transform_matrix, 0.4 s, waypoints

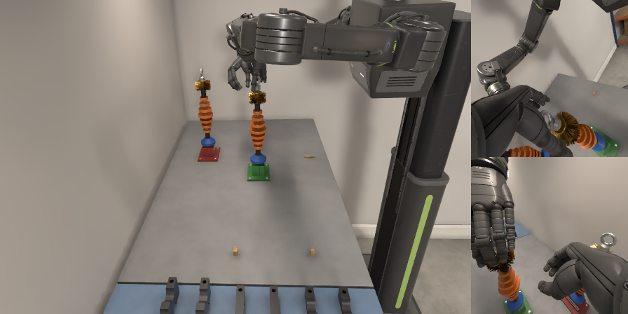R 462 -176 300, -29 50 -82, 87 50 0, 17, tips 13 25 104, 17 54 105, 3 54 105, -10 55 102, -23 56 92. L 409 -72 337, 1 0 -100, 34 94 0, 81, tips 13 10 103, 18 -87 105, 3 -89 105, -10 -90 103, -23 -88 86. Base. Camera 412 975 663, 7 -87 -49, -100 -5 -4
right matrix: -0.405 0.868 -0.287 0.462 0.711 0.496 0.499 -0.176 0.575 -0.002 -0.818 0.300; gripper: 0.017; thumb: 0.013 0.025 0.104; index: 0.017 0.054 0.105; middle: 0.003 0.054 0.105; ring: -0.010 0.055 0.102; little: -0.023 0.056 0.092
left matrix: -0.939 0.344 0.006 0.409 0.344 0.939 0.001 -0.072 -0.005 0.002 -1.000 0.337; gripper: 0.081; thumb: 0.013 0.010 0.103; index: 0.018 -0.087 0.105; middle: 0.003 -0.089 0.105; ring: -0.010 -0.090 0.103; little: -0.023 -0.088 0.086
base: 0.000 0.000 0.000

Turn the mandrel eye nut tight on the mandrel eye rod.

right matrix: -0.405 0.868 -0.286 0.462 0.711 0.496 0.499 -0.176 0.575 -0.002 -0.818 0.300; thumb: 0.013 0.024 0.104; index: 0.017 0.055 0.105
left matrix: -0.965 0.227 -0.133 0.412 0.237 0.969 -0.063 -0.067 0.114 -0.092 -0.989 0.408; thumb: 0.013 0.010 0.104; index: 0.018 -0.089 0.105; little: -0.023 -0.087 0.086
